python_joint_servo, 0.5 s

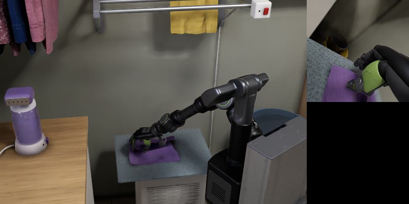R joints 132 9 23 91 40 -2 -79, 598 23 91, 20 6 -98, 76 61 20, 37, tips 16 23 113, 25 74 114, 7 78 114, -12 46 63, -26 44 57. Torso joints 466. Camera -578 814 1149, 70 -52 -50, -60 -80 -1
arm.servo_j([2.298, 0.153, 0.408, 1.585, 0.698, -0.035, -1.371])
arm.gripper.move(0.037)
arm.move_thumb(0.016, 0.023, 0.113)
arm.move_index(0.025, 0.074, 0.114)
arm.move_middle(0.007, 0.078, 0.114)
arm.move_ring(-0.012, 0.046, 0.063)
arm.move_little(-0.026, 0.044, 0.057)
torso.move(0.466)

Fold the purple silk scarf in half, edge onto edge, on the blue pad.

arm.servo_j([2.190, 0.514, 0.681, 1.950, 0.436, 0.645, -1.239])
arm.gripper.move(0.038)
arm.move_thumb(0.016, 0.022, 0.114)
arm.move_index(0.025, 0.078, 0.114)
arm.move_little(-0.026, 0.044, 0.058)
